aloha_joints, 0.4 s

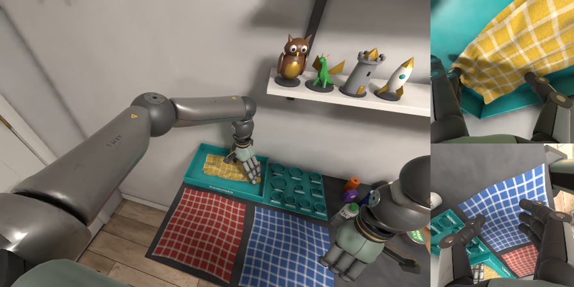R joints 110 51 -115 136 -75 3 14, 373 -226 118, -3 0 -100, -93 37 3, 54, tips 0 -37 145, 23 35 147, 0 35 147, -23 35 147. L joints 87 10 -107 58 -67 6 15, 658 73 23, 7 -7 -99, 57 82 -2, 103, tips 0 47 144, 23 -97 134, 0 -74 146, -23 -76 146. Torso joints 789. Base. Camera 134 24 650, 69 22 -69, 31 -95 0
[1.523, 0.177, -1.868, 1.005, -1.178, 0.112, 0.254, 0.82, 0.000, 0.047, 0.144, 0.023, -0.097, 0.134, 0.000, -0.074, 0.146, -0.023, -0.076, 0.146, 1.922, 0.892, -2.014, 2.367, -1.301, 0.058, 0.238, 0.43, 0.000, -0.037, 0.145, 0.023, 0.035, 0.147, 0.000, 0.035, 0.147, -0.023, 0.035, 0.147, 0.789, 0.000, 0.000, 0.000]

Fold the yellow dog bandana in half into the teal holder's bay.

[1.546, 0.193, -1.851, 1.036, -1.203, 0.116, 0.265, 0.89, 0.000, 0.053, 0.145, 0.023, -0.100, 0.131, 0.000, -0.078, 0.145, -0.023, -0.076, 0.146, 1.922, 0.893, -2.014, 2.368, -1.301, 0.058, 0.239, 0.43, 0.000, -0.037, 0.145, 0.023, 0.035, 0.147, 0.000, 0.036, 0.147, -0.023, 0.035, 0.147, 0.789, 0.000, 0.000, 0.000]
